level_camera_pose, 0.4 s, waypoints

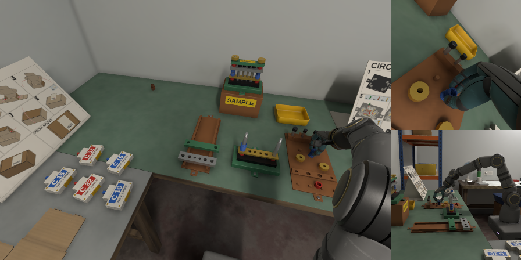R 423 509 431, 0 100 0, 23 0 97, 15, tips 13 26 104, 19 53 104, 3 53 103. Base. Camera 1345, 0 69 73, 100 0 0
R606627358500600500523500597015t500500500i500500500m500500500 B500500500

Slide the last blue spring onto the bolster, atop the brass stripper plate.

R606627358500600500523500597000t500513498i499492498m501492496
